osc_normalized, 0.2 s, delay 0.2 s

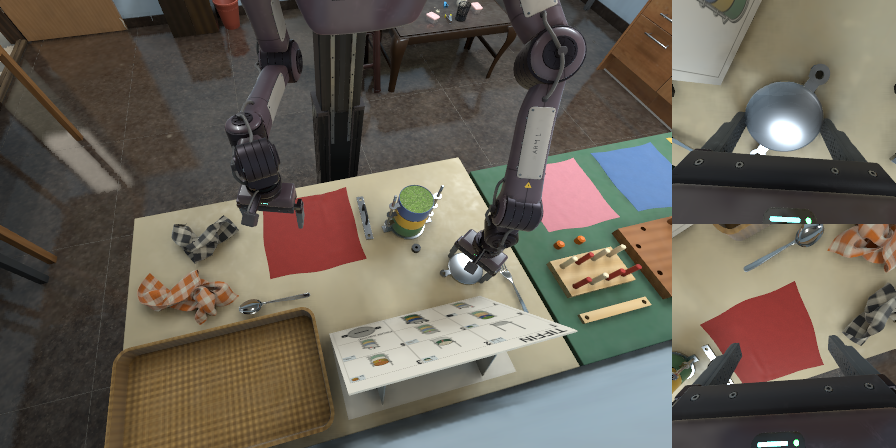R 355 -266 203, 0 0 -100, -32 -95 0, 110. L 510 225 15, 0 0 -100, -87 -49 0, 94. Base. Camera 762 -223 844, -49 13 -86, 24 97 1

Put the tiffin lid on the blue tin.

[0.000, 0.000, 0.000, 0.000, 0.000, 0.000, -1.00, 0.002, 0.005, 0.059, 0.000, 0.000, 0.000, -0.54, 0.000, 0.000, 0.000]
